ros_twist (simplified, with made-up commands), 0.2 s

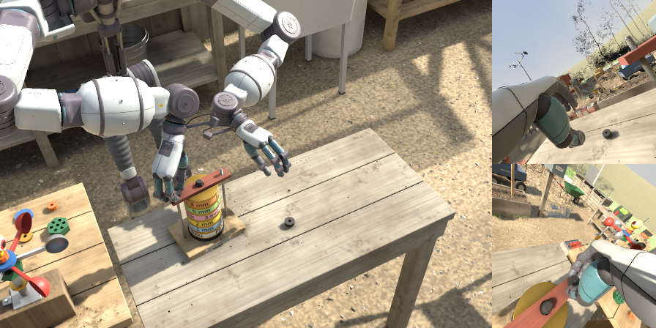R 621 -119 1017, 0 2 -100, 48 -88 -2, 21, tips 23 39 152, 33 79 154, 9 81 153. L 650 190 934, 60 14 -78, -77 -16 -62, 59, tips 22 -18 154, 33 -97 155, 9 -98 154. Base. Camera 1568 -449 2088, -61 36 -71, 55 83 -5

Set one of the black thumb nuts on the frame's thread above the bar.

right_twist: {linear: {x: 0.004, y: -0.004, z: 0.008}, angular: {x: 0.00, y: 0.02, z: -1.22}}
right_gripper: {position: 0.007}
right_thumb: {thumb_x: -0.022, thumb_y: -0.134, thumb_z: 0.060}
right_index: {index_x: 0.012, index_y: 0.071, index_z: 0.026}
right_middle: {middle_x: 0.001, middle_y: 0.064, middle_z: 0.027}
left_twist: {linear: {x: 0.000, y: 0.000, z: 0.000}, angular: {x: 0.00, y: 0.00, z: 0.00}}
left_gripper: {position: 0.059}
left_thumb: {thumb_x: 0.000, thumb_y: 0.000, thumb_z: 0.000}
left_index: {index_x: 0.000, index_y: 0.000, index_z: 0.000}
left_middle: {middle_x: 0.000, middle_y: 0.000, middle_z: 0.000}
cmd_vel: {linear: {x: 0.000, y: 0.000}, angular: {z: 0.00}}
